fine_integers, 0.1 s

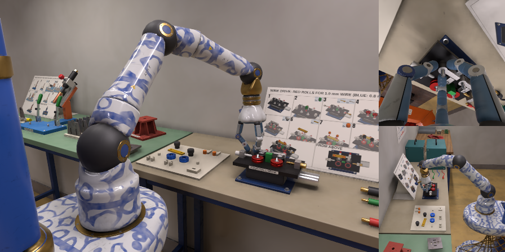R 535 -179 78, -7 -10 -99, 22 -97 8, 21, tips 0 -16 146, 17 9 147, -16 10 146. Base. Camera -300 -450 389, 82 52 -26, 53 -85 -2
53453,-17890,7761,30283,3251,-1233,2053,0,-1647,14630,1675,909,14707,-1636,1018,14586,0,0,0

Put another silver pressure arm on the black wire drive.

53464,-16976,9434,30190,3345,-715,3290,0,-2547,14630,2275,1309,14707,-2436,1518,14686,1,-5,0
